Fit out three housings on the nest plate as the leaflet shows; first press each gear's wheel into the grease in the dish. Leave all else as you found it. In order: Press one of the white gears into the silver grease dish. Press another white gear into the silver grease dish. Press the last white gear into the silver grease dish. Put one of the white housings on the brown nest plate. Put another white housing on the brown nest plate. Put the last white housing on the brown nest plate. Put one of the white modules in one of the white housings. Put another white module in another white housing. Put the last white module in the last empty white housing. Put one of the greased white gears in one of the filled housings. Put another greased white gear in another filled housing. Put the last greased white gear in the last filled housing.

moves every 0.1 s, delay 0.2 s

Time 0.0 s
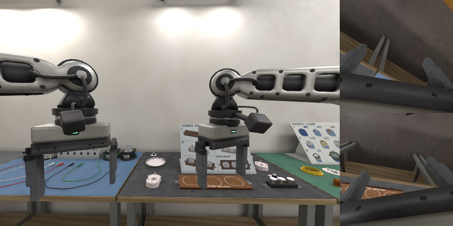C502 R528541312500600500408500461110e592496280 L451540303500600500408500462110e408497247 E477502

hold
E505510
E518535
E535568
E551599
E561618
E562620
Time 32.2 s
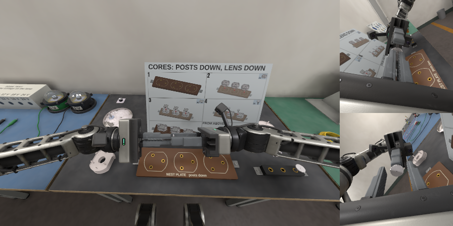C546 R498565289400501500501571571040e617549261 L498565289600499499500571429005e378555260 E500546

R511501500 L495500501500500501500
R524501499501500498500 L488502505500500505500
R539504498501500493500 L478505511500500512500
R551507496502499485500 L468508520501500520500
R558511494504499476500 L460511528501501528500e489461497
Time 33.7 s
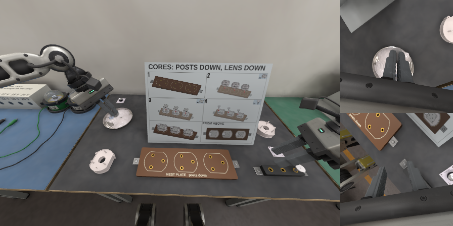C546 R577580281461592501553522582040e625522215 L441578327528596500431521431005e378526270 E500546

R544512496500497478500 L482521512500501513500
R525511498500498488500 L494519505
R510509500500499494500 L500514501500501501500
R503504500 L501506500
hold
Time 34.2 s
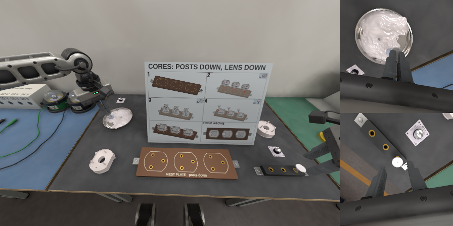C546 R601585279499600500553501585040e624519211 L429587335500600500427500432005e384524278 E500546

hold
R500505500 L500509499
R500511500 L500518500
R500516501 L500523500
R500518500 L501522500
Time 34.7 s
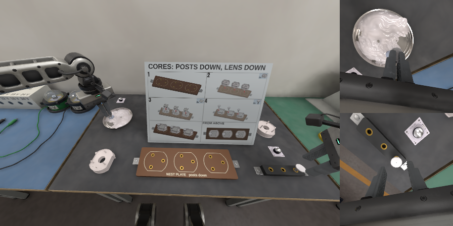C546 R601587279500600500553500585040e624519212 L429590335500600500427500432005e384525279 E500546

R500514500 L500517500
R500509500 L500511500
L500505500
hold
R499500501
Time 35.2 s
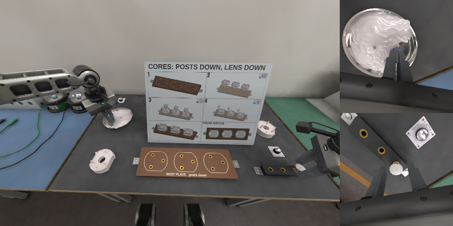C546 R601595279500600500553500585040e625519214 L429599335500600500427500432005e385529280 E500546

hold
R500500501500500500460 L500504500500500500514
hold
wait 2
R500499499 L500498500
R500496500 L500493500
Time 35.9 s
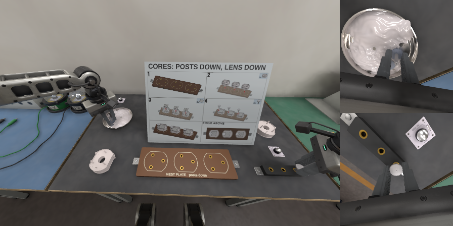C546 R601595279500600500553500585023e625519214 L429600335500600500427500432019e385529280 E500546

R499490500500500501500 L500486499
R494481500500500503500 L503474497500500498500
R486475501500501506500 L508465494500500494500
R469477502500502513500 L518469487500500486500
R452482504499503521500 L528477479500500479500
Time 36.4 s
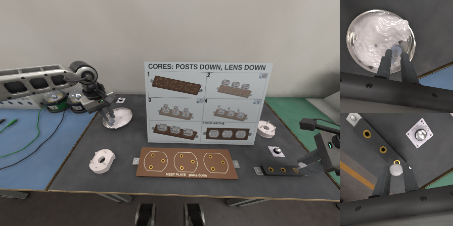C546 R600590279498600500553501585023e624519213 L429593334501600500427501432019e384527278 E500546

R440486506499503526500 L535485473499499474500
R435489507498504529500 L538488471499499470500
R433490506498504530500 L539489470500500469500e484507471
R432489506498504531500e504511517 L539488469500500469500
R433488506497504531500 L539487469499500469500
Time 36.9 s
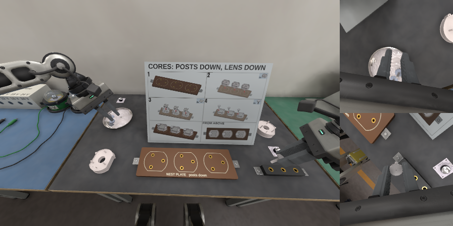C546 R573580282460592500553523582023e625522217 L445581322541591500434530431019e376528267 E500546

R434487507497503530500 L538487470499500469500
R435487507497503530500 L537486470499500469500
R435487506497503531500 L536485469499500469500
R436486506496502531500 L535485470499499469500
R438486507496502529500 L534485471499499470500
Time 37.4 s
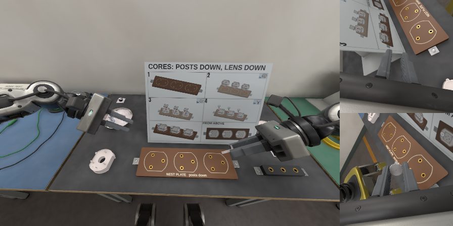C546 R537573285417556499535554577023e627528231 L466574305584554499461561431019e371533254 E500546

R442488506496502526500 L532487475499500474500
R448490505497501523500 L531489479499500479500
R462494504498501515500e482533528 L525493487500500486500
R477497502499501507500e487519517 L517497494500500494500
R489500500500501503500e494509507 L508499498500500498500
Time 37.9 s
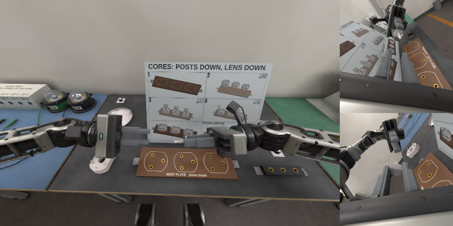C546 R504566288400507499504570572023e620546255 L484566291600506500496571429019e372544252 E500546

R497501500e498503502
hold
hold
L505500500
L510500500e505508506
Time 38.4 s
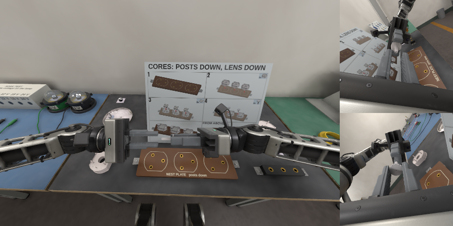C546 R498565289400500500500570571023e617551260 L489565289600500500500571429019e373548254 E500546

L515500500e508512509
L518500500e509512512
L515500500e508510510
L509500500e506507506
L504500500e502503503
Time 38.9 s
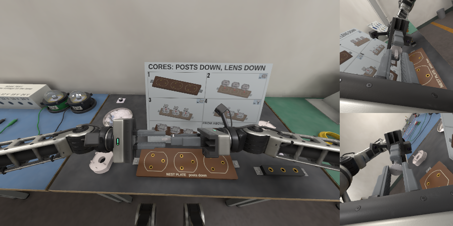C546 R498566289400500500500570571023e617551260 L495565289600500499500571429019e376552258 E500546

Le501501501
hold
hold
L500501500500500500481
hold
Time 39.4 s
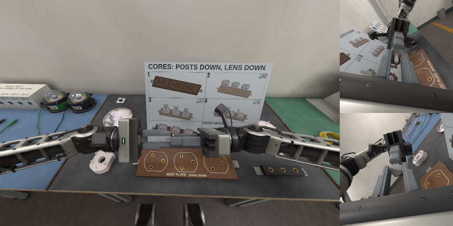C546 R498566289400500500500570571023e617551260 L498565289600500500500571429019e378554260 E500546

L500500500
hold
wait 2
R500500500500500500540
R500500500500500500540
R500500500500500500540
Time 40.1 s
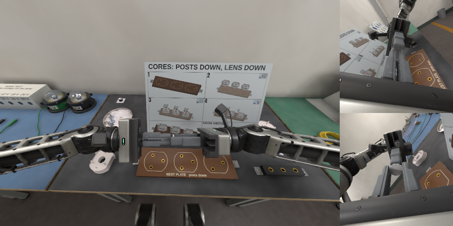C546 R498566289400500500500570571023e617551260 L498565289600500500500571429005e378554260 E500546

R500500500500500500530
hold
hold
R504500500 L498500500
R511500500 L495500501500500501500
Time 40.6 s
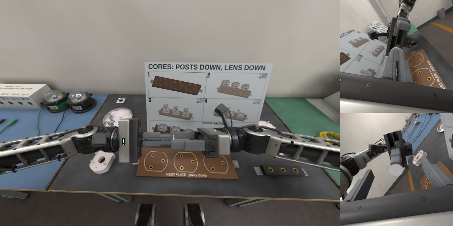C546 R498566289400500500500570571093e617551260 L498565289600500499500571429005e378554260 E500546

R522500500500500498500 L490501504500500504500
R536501500501500495500 L483502510501500509500
R548503500502500490500 L475504518501501516500
R555505499503500484500 L470506525500501522500e492468500
R558506499503501479500 L467506529500500525500e495471501
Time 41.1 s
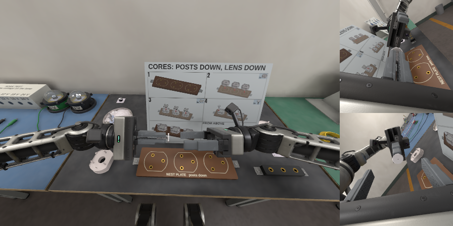C546 R508566289400504501503570571093e622544252 L493566291600507500495571430005e375549259 E500546

R560506499503501477500 L465507531501499527500
R562506500504500476500 L464507531501500527500
R563506500504500476500 L463506532500500527500
R563506501504500476500 L463507531500500527500
R563506502504499476500 L464509530500500527500
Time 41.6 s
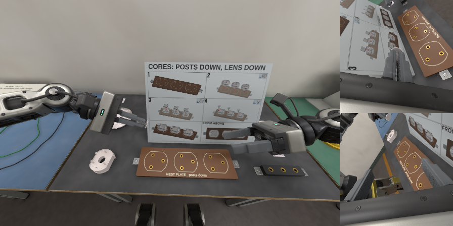C546 R540568289409540503529559575093e627526228 L474569307586551500463562431005e373533260 E500546

R560508509504499475500 L464511530500500527500
R555511519504499475500 L463511531500500528500e513485522
R551513530503498476500 L463511531500501528500e515484523
R547515540503498476500 L463511530500501527500
R544517545504498476500 L464512529500501526500
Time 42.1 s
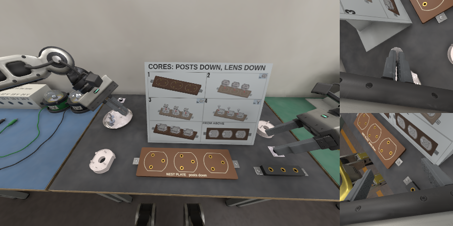C546 R573572292436576507550535579093e626520219 L453574324549587500437536431005e378526271 E500546

R542517546504497476500 L467513527500501524500
R538518541503497479500 L474516521500501520500
R530520533502498483500 L484521513500501512500
R519520522502499488500 L493522505500501506500
R509517511 L498518501
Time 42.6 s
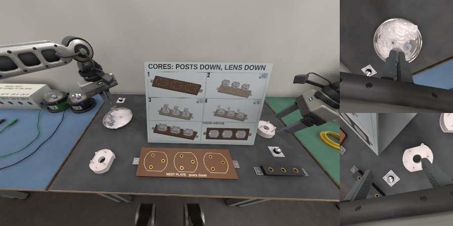C546 R597581314473596510555508583093e627530238 L434580340505600500428504431005e388521282 E500546

R503511504501500498500 L501511500
R500505502
hold
hold
hold
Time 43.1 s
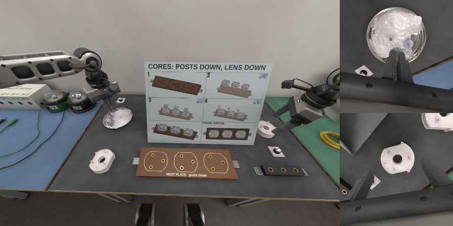C546 R603588320483598511555500583093e626533243 L432588341500600500427500432005e389523284 E500546

R499506502500499500500 L501509500
R498514504500498500500 L501518500
R497521504 L500523500
R497523503500499500500 L499522500
R497518502 L500517500
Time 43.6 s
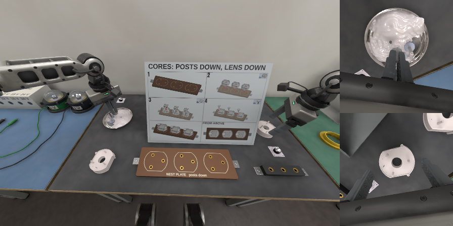C546 R602592321483598511554500584093e625534244 L433593341500600500427500432005e390525284 E500546

R498511502 L501510500
L500505500
R500502500
hold
hold
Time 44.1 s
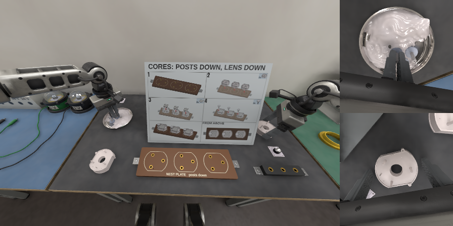C546 R601599322483598511553500585093e625536246 L432599341500600500427500432005e390528285 E500546

R500499501500500500460 L500504500500501500514
R500499501500500500460 Le500498500
R500500500500500500460 L500503500500500500500
R500501499500500500490 L500499500
R500499500500500500490 L500499499
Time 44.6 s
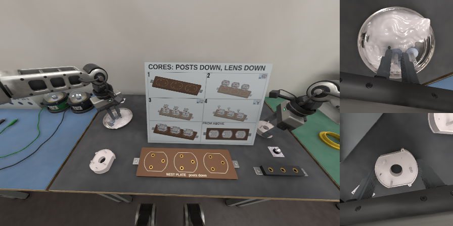C546 R601600322483598511553500585075e625537246 L433600341500600500426500432019e390529285 E500546

R500495500500500500490 L500494500
R500488500 L500486500
R501476498 L502475498500498499500
R503465495500498502500 L505467495499496496500
R508460484501494507500 L511470490499491491500
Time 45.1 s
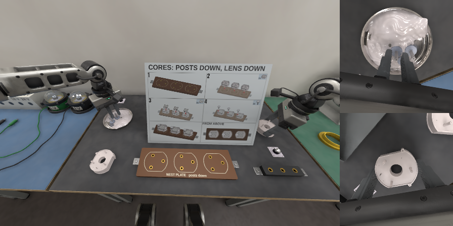C546 R601596322483598511553500585075e625536246 L433596341500600500427500432019e390527285 E500546

R514462471502490512500 L518479484498486486500
R516468462503486516500 L522487479496482482500
R511475460504483519500e502483464 L525492477494480479500
R489483467505482520500e499491474 L526493477493480479500e484504480
R466488478506483521500 L526493477491480479500
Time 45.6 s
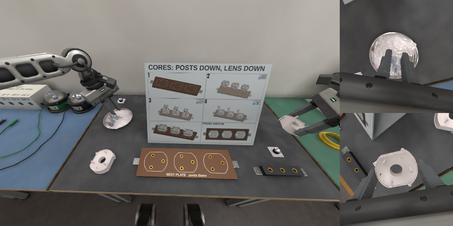C546 R607577308462592510537505593075e627526233 L441584333525597499447512416019e384525278 E500546

R447493486507484520500 L525492477489481479500
R437497491509485520500 L525493476488482479500
R433497492510485520500 L525492476486484478500
R433496493511486520500 L525491476485485478500
R433496493513487520500 L524491477484486479500
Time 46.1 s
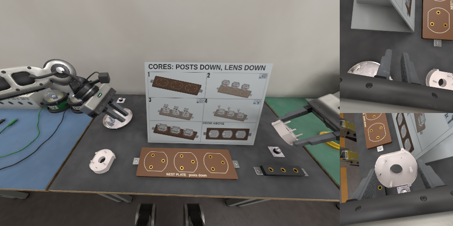C546 R583571298428570505505498600075e627523224 L456579320561579497487507401019e376528267 E500546

R434497493514488520500 L523491477483488479500
R434496493514489520500 L523490476482489479500
R434496493515490519500 L523490476481491478500
R435496493516492519500 L523490477480493478500
R435496493516493519500 L522490477479494479500
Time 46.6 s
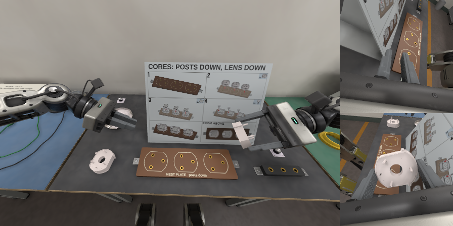C546 R546569295408538499487471595075e627527231 L469573306588547495508475404019e372533258 E500546

R436496493517494519500 L522489476479496479500
R437496493517496519500e485536540 L521489477480498479500
R439496493516497517500e480539539 L522490480482499481500
R444496494514498514500 L523492484485499485500
R459498496509499509500 L519494490491500491500
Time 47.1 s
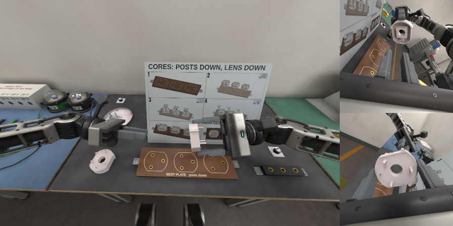C546 R511566291400504494493439579075e623543250 L481568294600506492497438422019e372541256 E500546

R475499498504500505500 L514497495496500496500
R488500499e492514503 L508499498
R496500499
hold
R500500500501500500500
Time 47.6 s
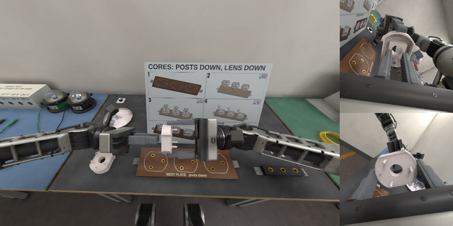C546 R495566289401493493500430572075e613558261 L489566290599493493490429430019e375548259 E500546

hold
L500500500500500500540
L500500500500500500540
L500500500500500500540
L500500500500500500520
